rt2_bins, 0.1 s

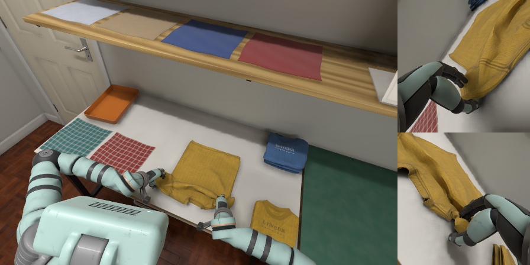R 479 -140 826, 18 0 -98, 96 24 17, 40, tips 13 13 104, 18 65 106, 3 66 105. L 488 148 823, 17 0 -99, -96 24 -17, 40, tips 13 -13 104, 18 -66 105, 3 -66 105. Base. Camera 128 -150 1641, 64 22 -74, 38 -92 5

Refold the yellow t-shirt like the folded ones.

0 128 128 130 128 128 128 128 128 128 128 128 128 128 128 128 128 128 128 130 128 128 128 129 128 128 128 128 128 128 128 128 128 128 128 128
